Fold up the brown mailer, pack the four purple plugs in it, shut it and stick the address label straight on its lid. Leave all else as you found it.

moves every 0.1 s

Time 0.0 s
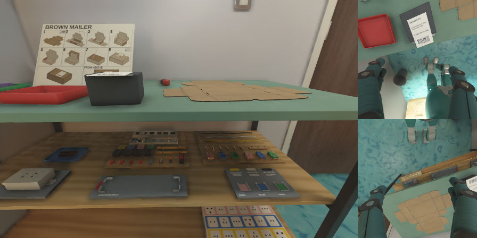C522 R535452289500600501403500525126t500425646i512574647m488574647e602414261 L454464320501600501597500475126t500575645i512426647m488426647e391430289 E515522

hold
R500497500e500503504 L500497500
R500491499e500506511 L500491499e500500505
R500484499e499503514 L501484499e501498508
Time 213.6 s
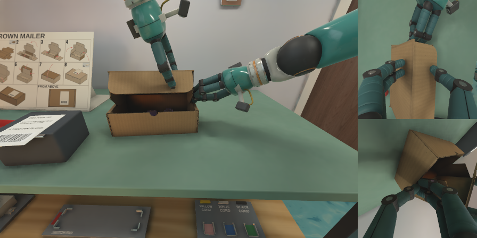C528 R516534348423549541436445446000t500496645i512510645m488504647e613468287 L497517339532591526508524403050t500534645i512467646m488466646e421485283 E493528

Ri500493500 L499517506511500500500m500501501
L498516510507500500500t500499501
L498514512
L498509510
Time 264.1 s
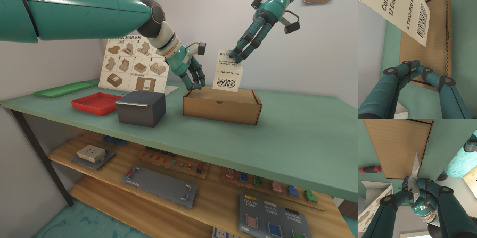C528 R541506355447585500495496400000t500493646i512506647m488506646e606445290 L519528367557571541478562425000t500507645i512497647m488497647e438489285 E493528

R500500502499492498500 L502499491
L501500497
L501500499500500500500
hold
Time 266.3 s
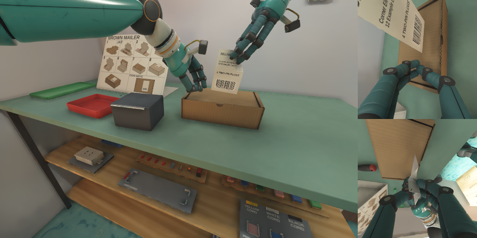C528 R540507349449586495501495400000t500493645i512506647m488507647e606445288 L518527359557571541478562425000t500506645i512497647m488496646e431490283 E493528

R497501488 L497501488 B512493502
R497500486 L497500487 B512493502
R495500485500501500500 L496500486 B513492502
R496500485 L496500485 B514492502
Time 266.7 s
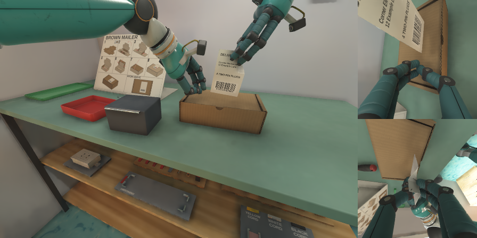C528 R538507343449586496500495400000t500493645i512506647m488507647e610443285 L516527353558571541477562425000t500506645i512497647m488496646e426492281 E493528

R497500486 L497500486 B514492502
R496500486 L496501486500501500500 B514492503
R495500484 L496500485 B513492503
R496500485 L496500486 B513492502
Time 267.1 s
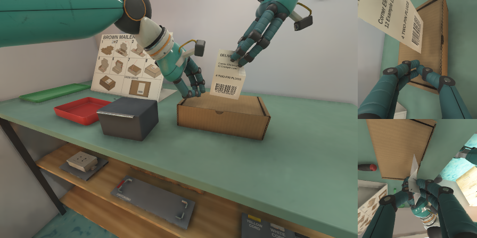C528 R537507337449586496500495400000t500493645i512506647m488507647e613442282 L515527346558571541477562425000t500506645i512497647m488496646e421493279 E493528

R497500486 L496499486499501500500 B513492502
R496500487500501500500e504494494 L497499487e490498497 B513493502
R496501488e504494494 L497500488e491498497 B512493502
R496500488 L497500489 B510494502
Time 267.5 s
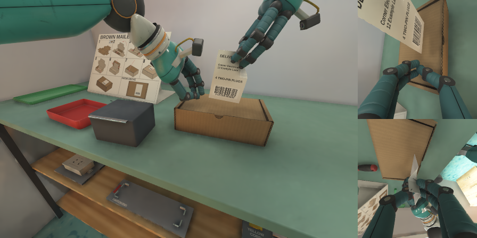C528 R535507332449586497499495400000t500493645i512506647m488507647e615440280 L514527341558571540476562425000t500506645i512497647m488496646e417493278 E493528

R498500489 L497501490 B509494502
R498499490 L497500491 B508495502
R497499493 L498500493500501500500 B507496501
R498500494 L498500494 B506497501
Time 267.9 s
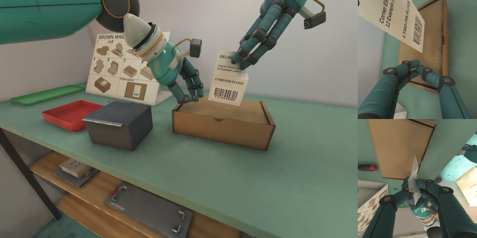C528 R534507327449586497499495400000t500493645i512506647m488507647e616439278 L512527337558571539476562425000t500506645i512497647m488496646e414494276 E493528

R498500495 L499500495 B505497501
R499500497 L499500497
hold
Rt500502500m500498499
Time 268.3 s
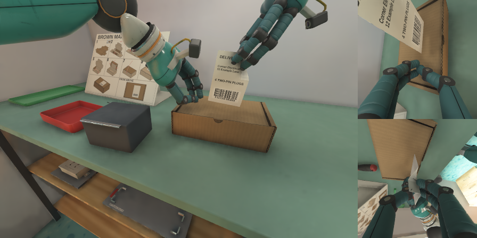C528 R534507326449586497499495400000t500493645i512506647m488507647e617439278 L512528336559571539475562425000t500506645i512497647m488496646e413494276 E493528

R500500499500501500500 L500499499
hold
hold
hold
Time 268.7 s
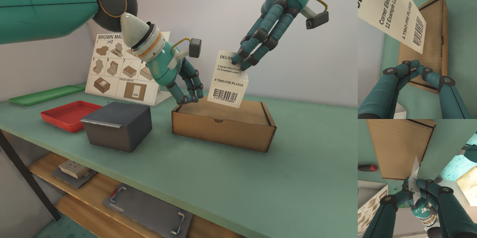C528 R534507326449586497498495400000t500494646i512506647m488507647e617439278 L512527336558571539475562425000t500506645i512497647m488496646e413494276 E493528

hold
hold
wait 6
E496498
E477488
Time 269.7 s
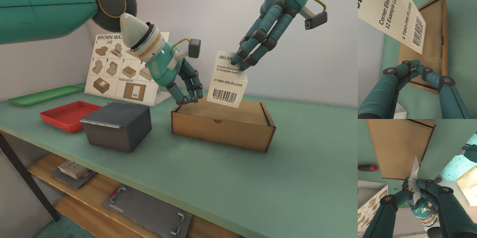C528 R533507326449586497499495400000t500494646i512506647m488507647e616439279 L511527336558571540476562425000t500506645i512497647m488496646e413494275 E493528

E450475
E429465
E428465
E448475
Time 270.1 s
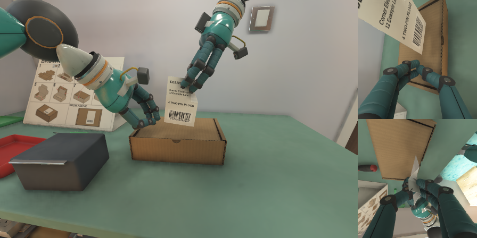C520 R504510330452586483526495404000t500494646i512506647m488507647e598442307 L481531333545571554497562421000t500506645i512497647m488496646e403498249 E477520

hold
hold
hold
hold
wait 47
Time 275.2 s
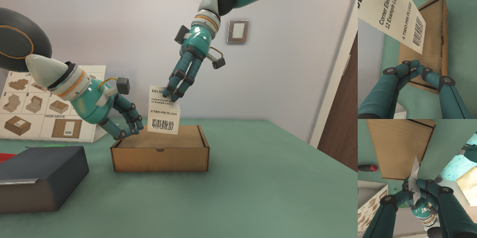C518 R498511330453586480532495405000t500494646i512506647m488507647e592443313 L474532332542571557502562421000t500506645i512497647m488496646e401498242 E473518

Rt500502499i500499500m500497499
hold
hold
hold
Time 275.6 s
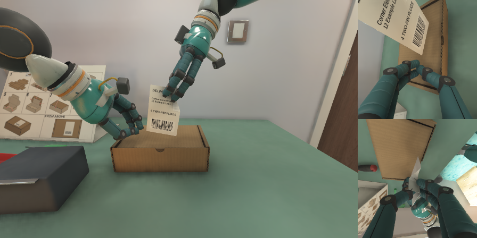C518 R498511330453586480532495405000t500494645i512506647m488506646e592443313 L474532332542571557502562421000t500506645i512497647m488496646e401498242 E473518

hold
hold
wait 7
Ri500497499m500499499
hold
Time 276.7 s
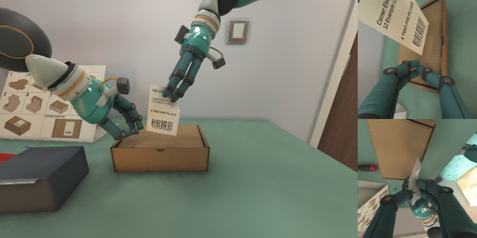C518 R498511330453586480532495405000t500494645i512506647m488506646e592443313 L474532332542571557502562421000t500506645i512497647m488496646e401498242 E473518

hold
hold
hold
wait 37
Ri500497498m500499500
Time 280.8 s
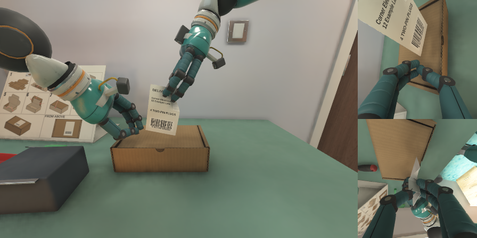C518 R498511330453586480532495405000t500494645i512506647m488506646e592443313 L474532332542571557502562421000t500506645i512497647m488496646e401498242 E473518

hold
hold
hold
hold
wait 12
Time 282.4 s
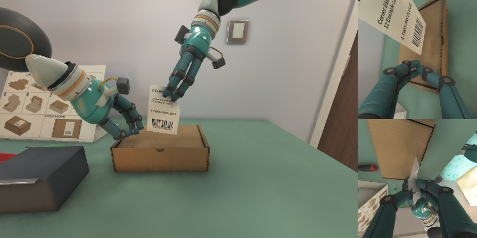C518 R498511330453586480532495405000t500494645i512505646m488507647e592443313 L474532332542571557502562421000t500506645i512497647m488496646e401498242 E473518

Ri500499499m500498499
hold
hold
hold
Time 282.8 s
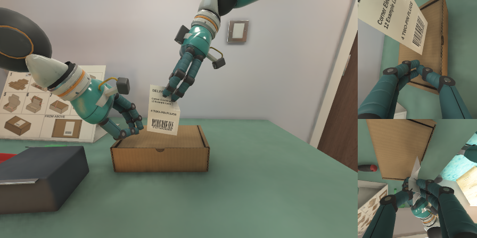C518 R498511330453586480532495405000t500494645i512506646m488507646e592443313 L474532332542571557502562421000t500506645i512497647m488496646e401498242 E473518

hold
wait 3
R500502504495499498500
R499505509491498496500
R498506511489498495500
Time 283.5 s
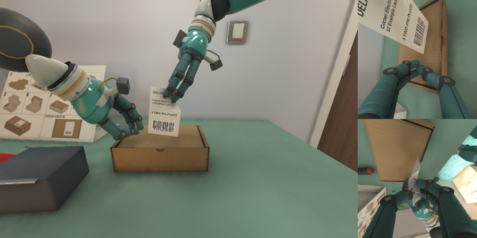C518 R497513332457586471533486407000t500494645i512506646m488507646e589445315 L474532332542571557502562421000t500506645i512497647m488496646e401498242 E473518

R498505510489498495500
R498505509489499495500
R499506509489499495500
R498505510490498496500
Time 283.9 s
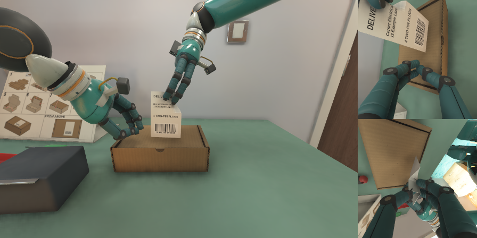C518 R497515336465583456534467412000t500494645i512506646m488506646e579449319 L474532332542571557502562421000t500506645i512497647m488496646e401498242 E473518

R498505509490498496500
R499503505494499497500
hold
R500500500500500500500
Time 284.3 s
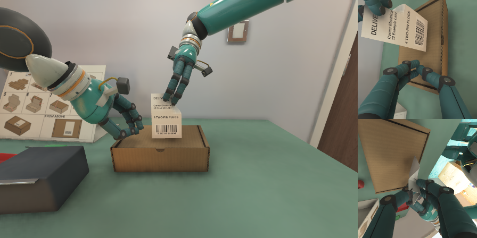C518 R497516338468580450534460415000t500494645i512506646m488506646e573452321 L474532332542571557502562421000t500506645i512497647m488496646e401498242 E473518

hold
hold
hold
hold
R501499500
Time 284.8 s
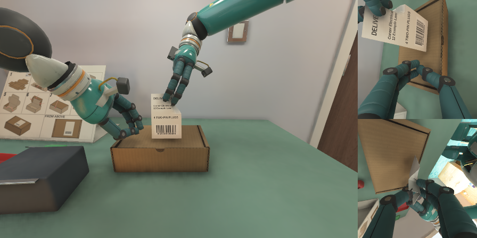C518 R496516338468580450534460415000t500494645i512506646m488506646e573452322 L474532332542571557502562421000t500506645i512497647m488496646e401498242 E473518

hold
R500499499
hold
hold
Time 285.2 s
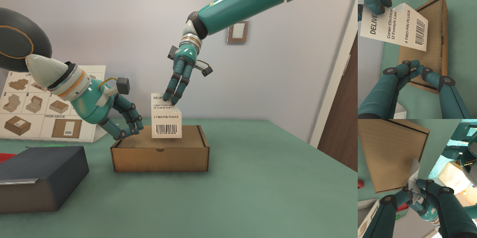C518 R497515337468580450534460415000t500494645i512506646m488506646e573452321 L474532332542571557502562421000t500506645i512497647m488496646e401498242 E473518

hold
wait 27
R500503498497499500500
R501506496494499501500
R501508498495499501500
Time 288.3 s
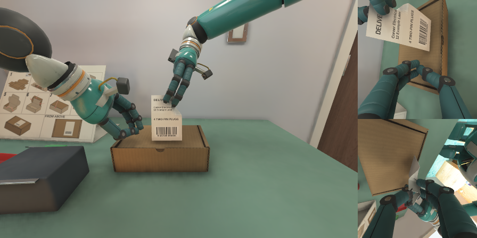C518 R497517336468577445535456417000t500494645i512506646m488506646e572454322 L474532332542571557502562421000t500506645i512497647m488496646e401498242 E473518

R500508501497499501500
R499508505
R500508508
R500507509
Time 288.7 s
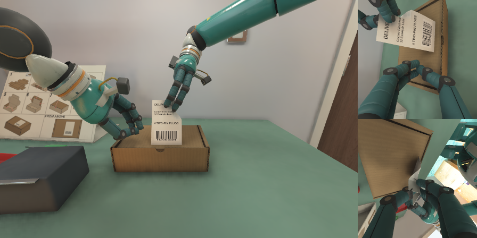C518 R497521339468576443536455419000t500494645i512506646m488507646e570457323 L474532332542571557502562421000t500506645i512497647m488496646e401498242 E473518

R500507509
R500508510
R500509510
R500509510
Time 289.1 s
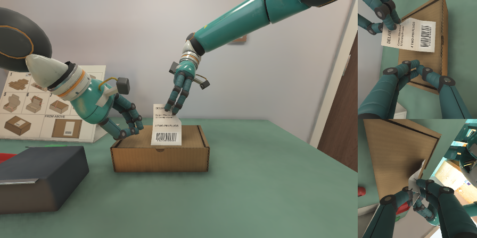C518 R497524343468576443536454419000t500494645i512506646m488507646e566461324 L474532332542571557502562421000t500506645i512497647m488496646e401498242 E473518

R500509509
R500511508
R500511508
R500510507
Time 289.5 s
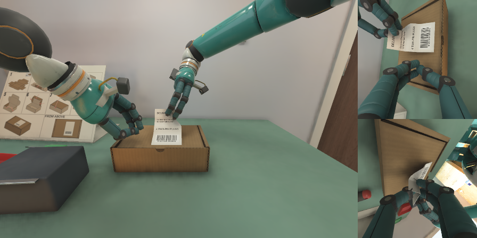C518 R497528346468576443536454419000t500494645i512506646m488506646e562465324 L474532332542571557502562421000t500506645i512497647m488496646e401498242 E473518

R500510506
R500511506
R500510505
R500506503
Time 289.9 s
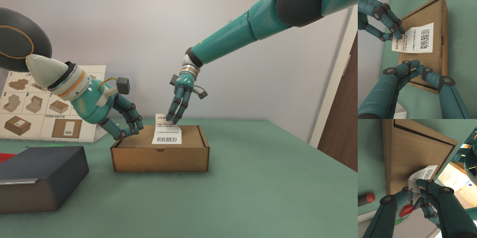C518 R497533349468576443536454419000t500494645i512506646m488507646e559468324 L474532332542571557502562421000t500506645i512497647m488496646e401498242 E473518

R500502501
hold
hold
hold
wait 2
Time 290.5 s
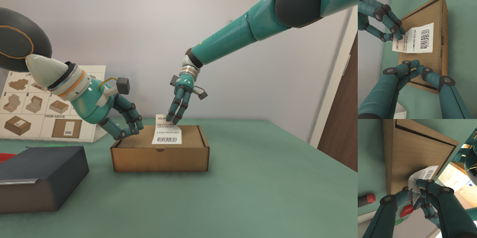C518 R497533349468576443536455419000t500494645i512506646m488506646e559469324 L474532332542571557502562421000t500506645i512497647m488496646e401498242 E473518

hold
hold
hold
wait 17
L512500500
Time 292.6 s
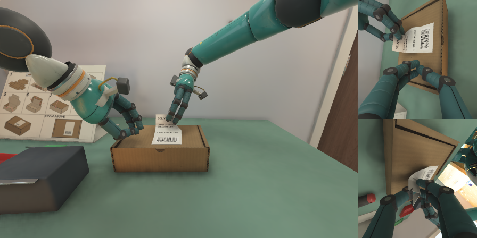C518 R497533349468576443536455419000t500494645i512506646m488506646e559469324 L474532332542571557502562421000t500506645i512497647m488496646e401498242 E473518

L523500500500501500500
L528500501
L526500501500501500500
L523502501
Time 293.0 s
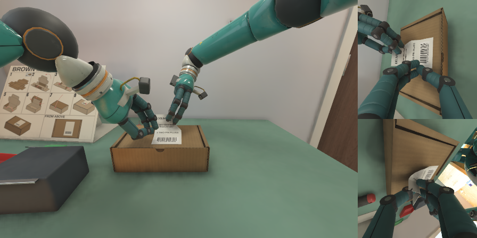C518 R497533349468576443536455419000t500494645i512506646m488506646e559469324 L485532332543571556501562421000t500506645i512497647m488496646e407500247 E473518

L520504501
L516506501
L512507501
L508508501
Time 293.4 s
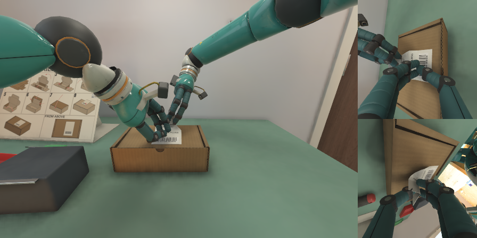C518 R497533349468576443536455419000t500494645i512506646m488506646e559469324 L492534333543571556501562421000t500506645i512497647m488496646e413502250 E473518

L504509501
L502509501
L501508500
L500505500m500502499
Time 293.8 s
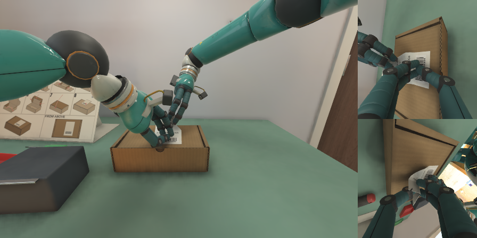C518 R497533349468576443536455418000t500494645i512506646m488506646e559469324 L493537333543571556501562421000t500505644i512496647m488496647e414504250 E473518

Li500503499m500505499
hold
hold
Rt500501499i500499500
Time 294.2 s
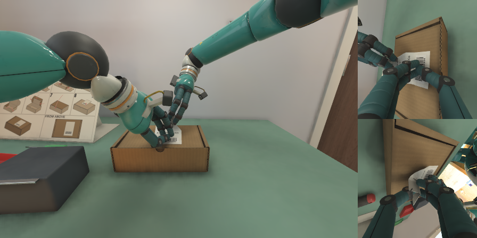C518 R497533349468576443536455418000t500494645i512506646m488507646e559469324 L493537333543570557501562422000t500505644i512496647m488496647e414504250 E473518

Rt500501500i500500501m500499500 Li500503499
Rt500498500i500502500m500502500
Rt500497500i500503500m500503500
Rt500495500i500505500m500505500
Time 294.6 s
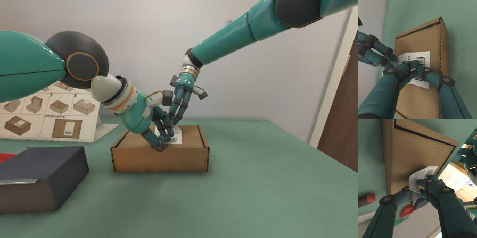C518 R497533349468576443536454419000t500493645i512507646m488508646e559469324 L493537333543570557501562422000t500505644i512497647m488497647e414504250 E473518

Rt500490500i500508500m500508500
Rt500487500i500509500m500509500
Rt500487500
Rt500490500
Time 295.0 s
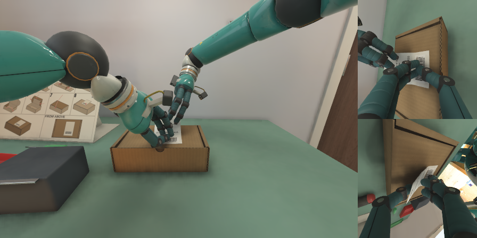C518 R497533349468576443536454419018t500481645i512516646m488516646e559469324 L493537333543570557501562422000t500505644i512497647m488497647e414504250 E473518

Ri500502500
R500499503501500500500
R501499508502500500500
R501498511504501499500t500500501
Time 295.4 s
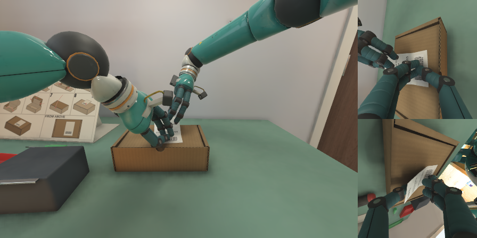C518 R497533350468576444536455418025t500476645i512517646m488518646e558469324 L493537333543570557501562422000t500505644i512497647m488496648e414504250 E473518

R502497512505502499500t500501501
R502496513507502500500t500502500
R502497512508503499500t500504500
R502496512510505498500t500504500
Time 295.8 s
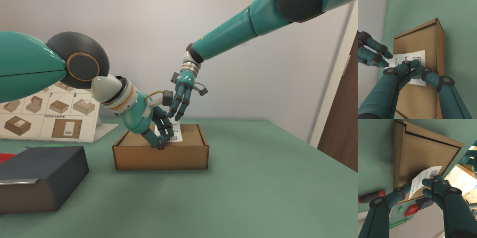C518 R497532355467582453533463413023t500478646i512518646m488518646e560466324 L493537333543570557501562422000t500505644i512497647m488496648e414504250 E473518

R502496512511506498500
R502497509509505498500e511484498 L500504499
R501499504
hold
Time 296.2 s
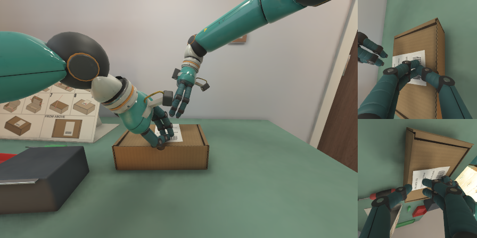C518 R498531359467588466526473407020t500481646i512518646m488518646e564460324 L493537333543570557501562422000t500505644i512497647m488496648e414504250 E473518

hold
hold
R500501500501504494500t500495500i500505500m500505500 L499499499
R499503499503507487500 L497494500
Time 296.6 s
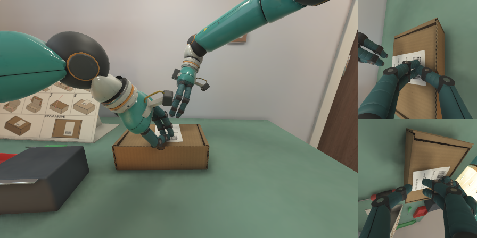C518 R498531359469589467523473406022t500480646i512518646m488519646e563460324 L493537333543571556501562421000t500505644i512497647m488496647e414504250 E473518

R498503498504508485500 L493490501t500501500i500501499m500501498
R498503498503508486500 L488490502m500500499
R499504499503507487500i500501500 L484494502
R499506498502505490500 L481496503t500499499i500501499e488492495
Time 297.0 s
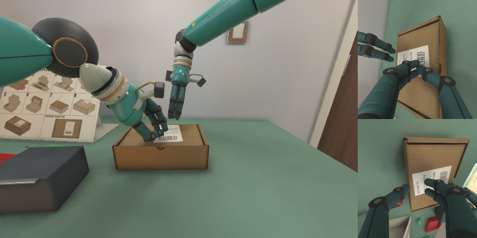C518 R498533359485595474506475403030t500476646i512522646m488523646e557455323 L489533334543571556501562421000t500506645i512497646m488497646e411501249 E473518

R499507497501503494500 L480496503
R500508497501501497500 L480496504t500499500
L480496504
L480496503
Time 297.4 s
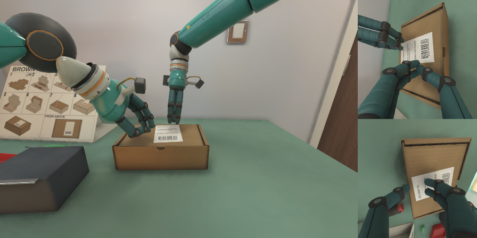C518 R498536358490597476502476403030t500476646i512523646m488523646e555455323 L480531335543571556501562421000t500506644i512497646m488497646e406498246 E473518

L488498502
hold
R500501500
hold
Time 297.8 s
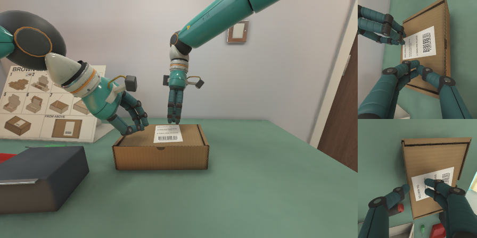C518 R498536358490597476502476403030t500476646i512523646m488523646e555455323 L477531336543571556501562421000t500506645i512497646m488497646e405498245 E473518

hold
hold
R502501498
R505501497
R505501498
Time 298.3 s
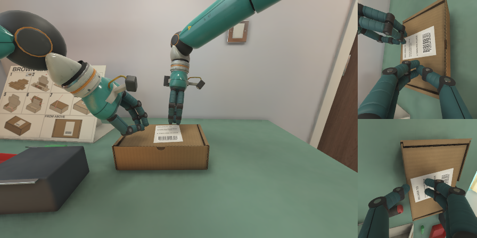C518 R499536357490597476502476403030t500476646i512523646m488523646e557455323 L477531336543571556501562421000t500506645i512497646m488497646e405498246 E473518

R504502498
R502503498
R501503499
hold
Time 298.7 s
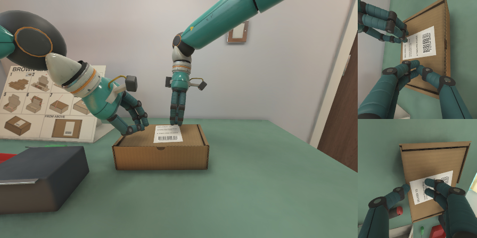C518 R500537356490597476502476403030t500476646i512523646m488523646e558455323 L477531336543571556501562421000t500506645i512497646m488497646e405498246 E473518

hold
hold
R500501499
R500501497
R501501496
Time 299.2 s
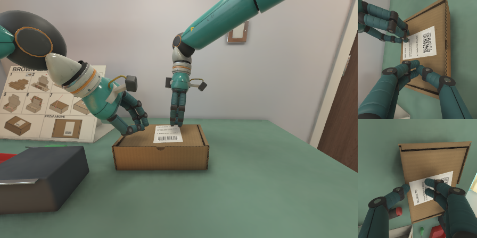C518 R500537355490597476502476403030t500476646i512523646m488523646e558455323 L477531336543571556501562421000t500506645i512497646m488497646e405498245 E473518

R500501496
R500501497
R500501496
R500501496
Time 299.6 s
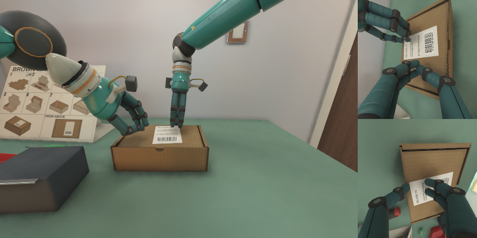C518 R500537354490597476502476403030t500475646i512523646m488523646e559454323 L477531336543571556501562421000t500506645i512497646m488497646e405498245 E473518

R500501497
R500501498
Rt500501499
R500501499
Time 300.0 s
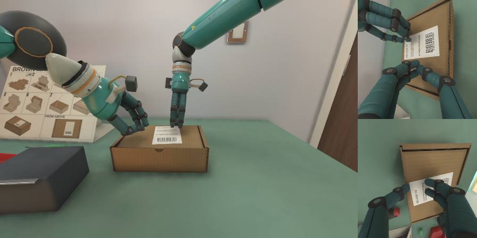C518 R500537354490597476502476403030t500476645i512523646m488523646e560454323 L477531336543571556501562421000t500506645i512497646m488497646e405498246 E473518

hold
Rt500501500
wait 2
R500500500499501500500 L497504501500501500500
R500499500 L495508501
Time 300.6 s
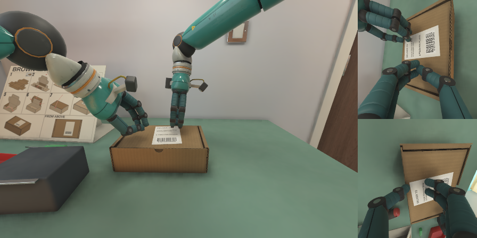C518 R500537353490596476502476403030t500476645i512523646m488523646e560454323 L476532336543571556501562421000t500506645i512497646m488497646e405498245 E473518

R499499499500501500500 L495510501500501500500
R499498499t500501501 L496510502
R500499499500501500500 L497509501500501500500
R500499499 L499508500
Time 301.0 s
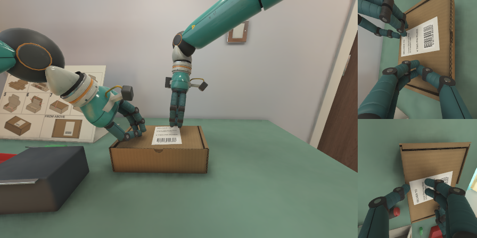C518 R500537353489596476500476403030t500476646i512523646m488523646e560453323 L474536336544571555500562421000t500506645i512497646m488497646e404500244 E473518

R500500498 L499507500
L500506500
R500502498t500500499
Li500504499m500505499
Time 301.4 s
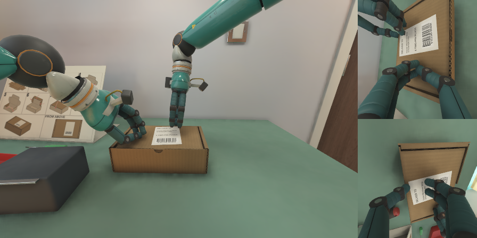C518 R500537353489597476500476403030t500476646i512523646m488523646e560453323 L474537337544571556500562422000t500505644i512496646m488496647e405501244 E473518

R500503497
R500503497
R500502496t500502500
R500503495
